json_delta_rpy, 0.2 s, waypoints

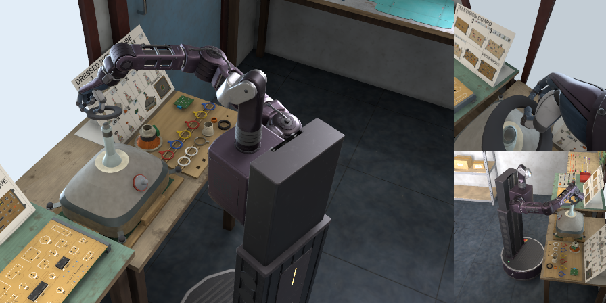R 507 184 1056, -25 30 -92, 86 51 -7, 7, tips 13 23 91, 16 48 93, 5 38 52, -8 36 47, -18 35 43. Base. Camera -601 732 2067, 50 -51 -70, -69 -73 3

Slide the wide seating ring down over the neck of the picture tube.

{"arm": {"position": {"x": 0.6, "y": 1.1, "z": -1.7}, "rotation": {"roll": -0.2, "pitch": -2.5, "yaw": -4.5}, "grip": 0.00, "thumb": {"thumb_x": -0.1, "thumb_y": 3.4, "thumb_z": -2.8}, "index": {"index_x": 2.4, "index_y": -11.8, "index_z": -7.8}, "middle": {"middle_x": 0.0, "middle_y": 0.0, "middle_z": 0.8}, "ring": {"ring_x": -0.1, "ring_y": 0.2, "ring_z": -0.4}, "little": {"little_x": 0.6, "little_y": -1.0, "little_z": 0.8}}, "base": {"forward": 0.2, "left": 0.0, "turn_left": 0.0}}
